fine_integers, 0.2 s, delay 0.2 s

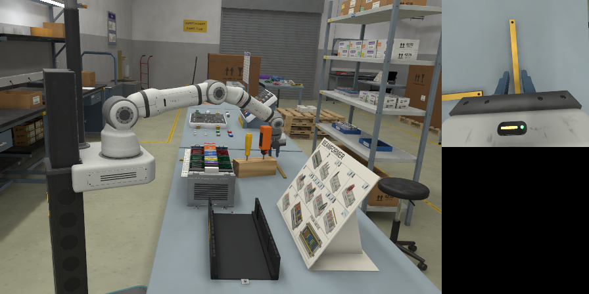R 864 106 36, 29 34 -90, 90 -41 13, 26. Base. Camera -250 -1379 549, 46 85 -26, 88 -46 5
86399,10616,3596,-24527,-16288,-6564,2603,0,0,0

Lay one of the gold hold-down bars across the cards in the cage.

86620,10468,2750,-24527,-16288,-6561,2603,16,0,1
